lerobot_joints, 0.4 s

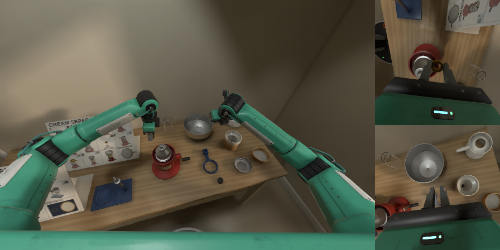R joints 50 32 -51 106 -140 90 43, 657 -156 258, 48 8 -88, 16 -99 0, 13. L joints 62 36 -65 104 -115 110 159, 564 188 244, 0 14 -99, 99 14 2, 30. Torso joints 750. Base. Camera 137 1 762, 70 0 -72, 1 -100 0
{"right_j1.pos": 50.2, "right_j2.pos": 32.4, "right_j3.pos": -50.5, "right_j4.pos": 105.9, "right_j5.pos": -140.2, "right_j6.pos": 90.3, "right_j7.pos": 42.6, "right_grip.pos": 12, "left_j1.pos": 61.8, "left_j2.pos": 35.6, "left_j3.pos": -64.8, "left_j4.pos": 104.4, "left_j5.pos": -114.5, "left_j6.pos": 109.5, "left_j7.pos": 158.5, "left_grip.pos": 27, "t1.pos": 749.8, "forward.pos": 0.0, "left.pos": 0.0, "turn_left.pos": 0.0}

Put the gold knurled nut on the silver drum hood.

{"right_j1.pos": 50.1, "right_j2.pos": 32.4, "right_j3.pos": -50.6, "right_j4.pos": 105.8, "right_j5.pos": -140.3, "right_j6.pos": 90.3, "right_j7.pos": 42.7, "right_grip.pos": 12, "left_j1.pos": 69.7, "left_j2.pos": 34.1, "left_j3.pos": -75.7, "left_j4.pos": 109.4, "left_j5.pos": -107.8, "left_j6.pos": 104.9, "left_j7.pos": 166.0, "left_grip.pos": 17, "t1.pos": 750.5, "forward.pos": 0.1, "left.pos": -0.2, "turn_left.pos": 0.0}
